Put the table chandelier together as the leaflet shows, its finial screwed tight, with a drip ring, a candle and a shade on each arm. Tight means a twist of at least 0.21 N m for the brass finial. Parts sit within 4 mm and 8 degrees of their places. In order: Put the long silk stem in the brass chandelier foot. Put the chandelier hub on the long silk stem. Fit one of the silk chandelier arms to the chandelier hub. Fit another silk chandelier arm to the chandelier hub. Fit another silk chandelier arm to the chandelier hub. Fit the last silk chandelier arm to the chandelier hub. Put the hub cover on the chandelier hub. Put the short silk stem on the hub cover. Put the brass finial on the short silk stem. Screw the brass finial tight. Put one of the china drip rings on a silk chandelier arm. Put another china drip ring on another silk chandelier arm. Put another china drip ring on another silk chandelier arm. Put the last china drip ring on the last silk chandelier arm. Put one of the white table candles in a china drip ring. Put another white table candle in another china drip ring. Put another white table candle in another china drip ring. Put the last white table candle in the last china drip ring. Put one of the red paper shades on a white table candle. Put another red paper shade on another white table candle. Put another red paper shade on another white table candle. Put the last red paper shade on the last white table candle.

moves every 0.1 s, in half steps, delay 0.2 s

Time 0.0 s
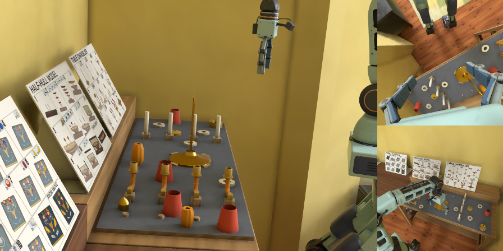C515 R570571721500600500474500403138e649491682

hold
R500496500
R500484500e500484500
R500470500e500468500
R500458500e500460500
R500448500e500460500
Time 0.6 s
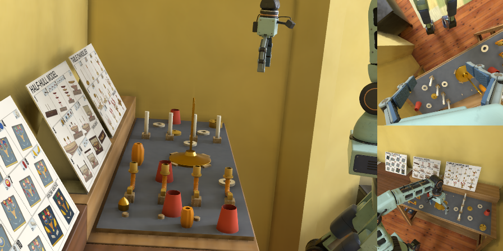C515 R570567721500600500474500403138e649487682

R500452500e500460500
R500460500e500460500
R500464500e500460500
R500464500e500460500
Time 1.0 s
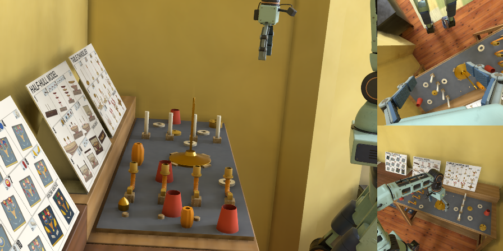C515 R570557721500600500474500403138e649479682

R500460500e500460500
R500460500e500460500
R500462500e500460500
R500462500e500460500
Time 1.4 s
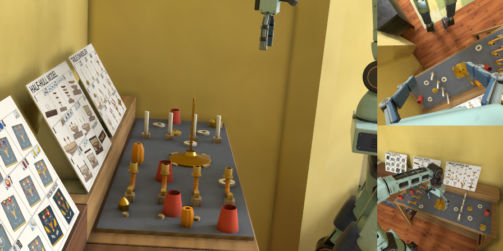C515 R570548721500600500474500403138e649470682

R500468500e498460501
R500482500e498470501
hold
hold
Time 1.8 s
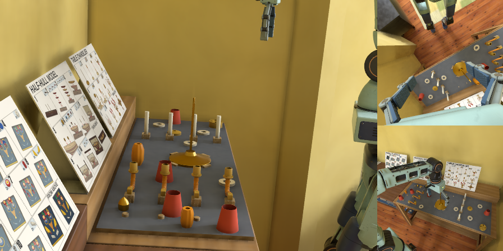C515 R570541721500600500474500403138e648462682

hold
hold
hold
B503501500
B513504500
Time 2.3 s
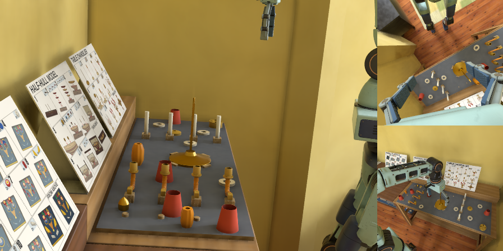C515 R570542721500600500474500403138e648462682

B526508500
B539511500
B549514501
B556516501
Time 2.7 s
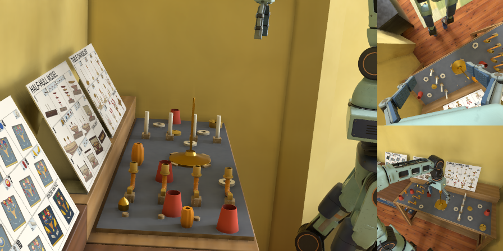C515 R560541720499600500474500403138e638461682

B558517500
B555516500
B550515501
B541512501
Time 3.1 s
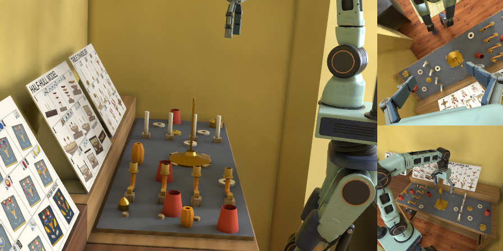C515 R533542720500600500474500403138e612462681

B530509500
B516505500
hold
hold
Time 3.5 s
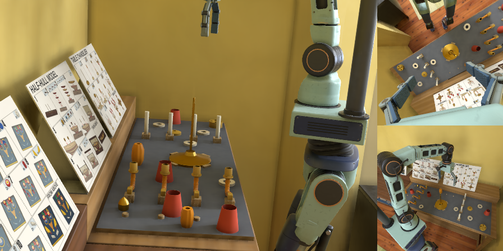C515 R518542719500600500474500403138e597462681

hold
hold
hold
hold
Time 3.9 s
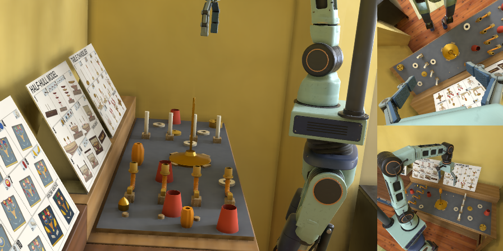C515 R519541719500600500474500403138e598462681

R492500495500500500460
R482504487500502500460
R467522478499508498460
R455540470500516496460
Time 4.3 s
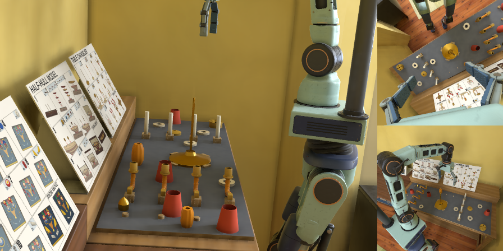C515 R518542718500600500474500404128e597462681

R450550466497524492460
R451554465496530490464
R452554466495534492500
R453554468495534492500
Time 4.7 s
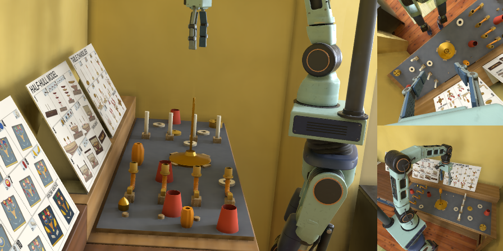C515 R507552711506600498457500409072e585465685

R453554468493534493500
R456554469493534493500
R456554469493536493500
R455554470491534494500
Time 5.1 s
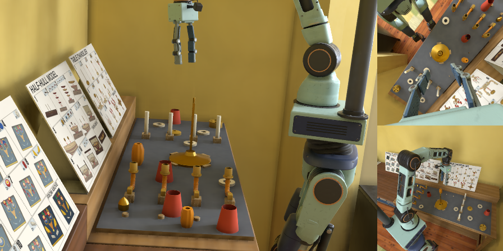C515 R498564703512599491435501424065e571470689

R456554471491534496500
R456556469491534496500
R458556468490534495500
R456556469491534496500
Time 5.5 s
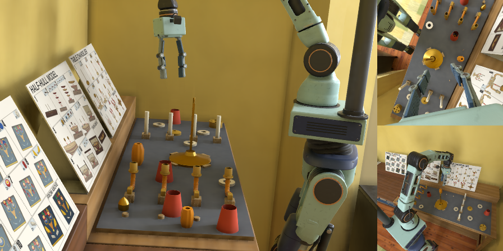C515 R488576696513597481417500444065e559478691

R456556471491534496500
R457556470489536498500
R457558470490536499500
R458558472490534499500
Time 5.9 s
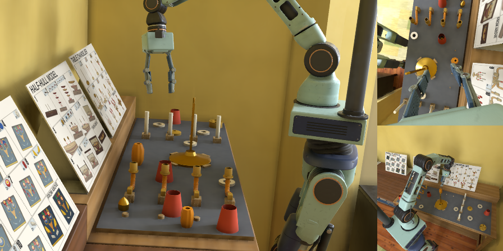C515 R478589689511595470405501468065e549486693

R457560470488534500500
R457564470488532500500
R461564473494522502500
R466564477497514502500
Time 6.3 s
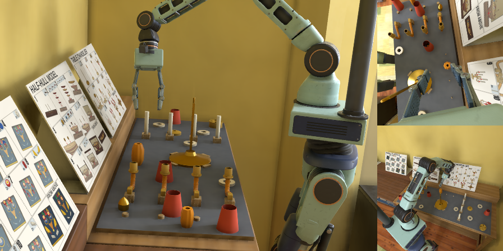C515 R468604682503592460400501495065e541495695

R481562486
R495562496
R501548502
R501532502
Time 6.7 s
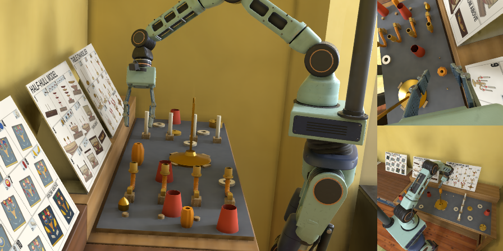C515 R464616679501591459400501499065e535503695

R500516500
hold
R500500500
hold
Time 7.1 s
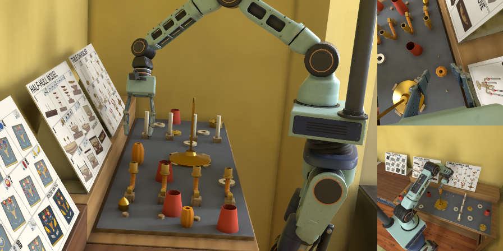C515 R464621679500591459400500499065e534505696

hold
R501510502
R501522502
R500538500
R502546499
R502550499
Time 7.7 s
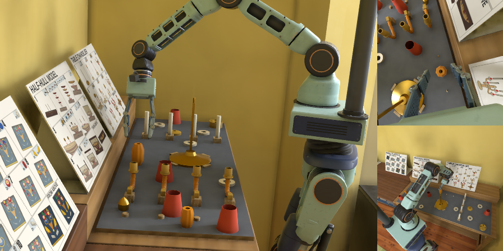C515 R465624680500591459400500499065e533508696

R502548499
R502540499
R500528500
R500514500
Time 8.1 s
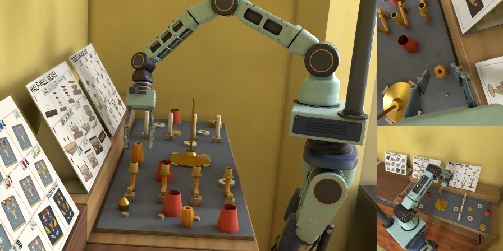C515 R465635679501591459400500499065e530514697

hold
hold
R500500500500500500467
hold
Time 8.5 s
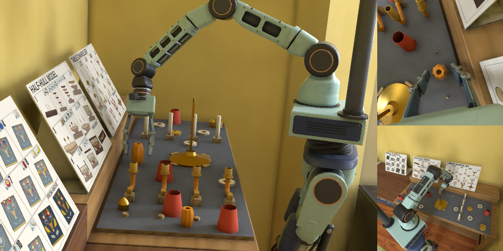C515 R465638679500591459400500499065e530515697

hold
hold
hold
hold
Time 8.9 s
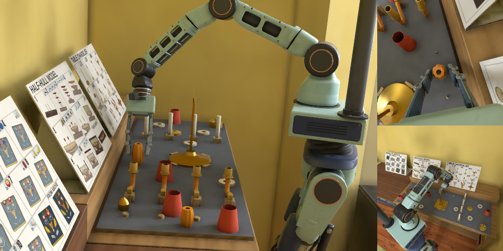C515 R465638679500591459400500499039e530515697

hold
hold
R500500500500500500490
hold
hold
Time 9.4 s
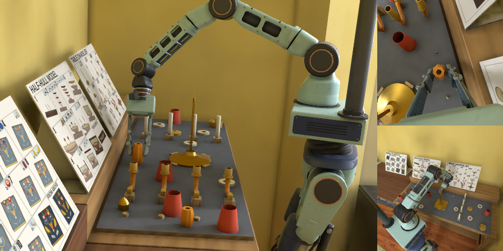C515 R465638679500591459400500499039e530515697

hold
hold
R500488500
R500474500
R503460501
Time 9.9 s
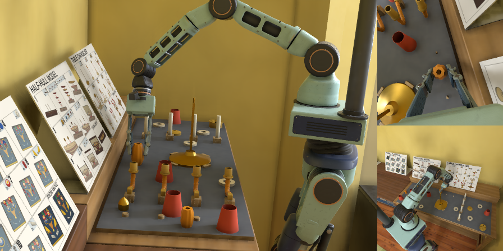C515 R465637679500591459400500499039e530515697

R506450501
R517434504
R533424507
R547416510
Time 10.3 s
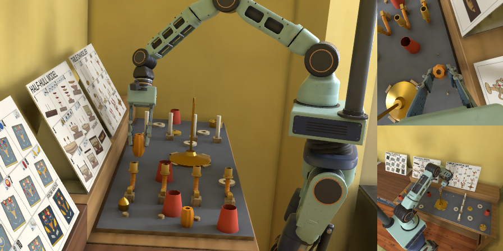C515 R467626680500591460400500499039e534506696

R554412510
R557412511
R560414512
R562414512
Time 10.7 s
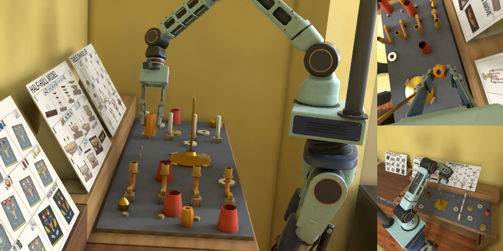C515 R478607682499592460400499500039e547490696

R564414514
R564416514
R562422512498500497500
R560430512
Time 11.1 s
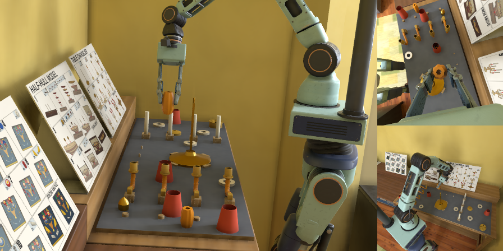C515 R491588685499592460400499499039e562476693

R552444512
R536470508
R519492504
R508502502
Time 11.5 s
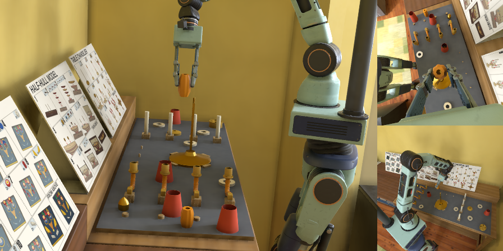C515 R503576688500591459400500500039e574469690

hold
hold
hold
hold
R506502510
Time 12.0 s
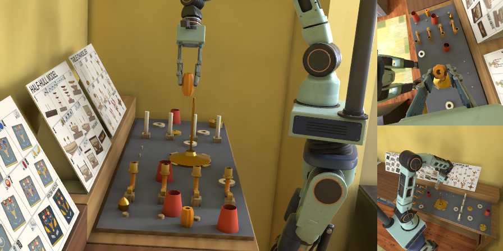C515 R504577688501591459400500499039e575469690

R513504520
R521506536501500502500
R528508544
R524508537
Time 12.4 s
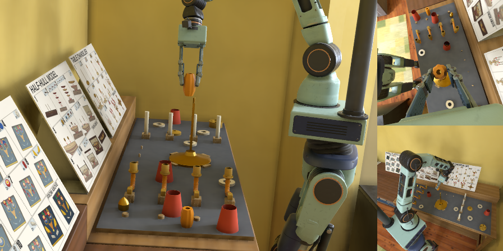C515 R506577693500591459400500500039e576469691

R516506525
R508510512
R502514503502500499500
R501518502
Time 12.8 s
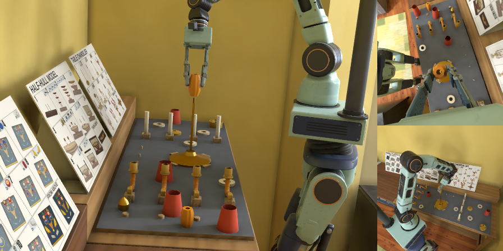C515 R510579698500591459400500499039e576469693

R500520500
R500520500
R500520500
R500518500
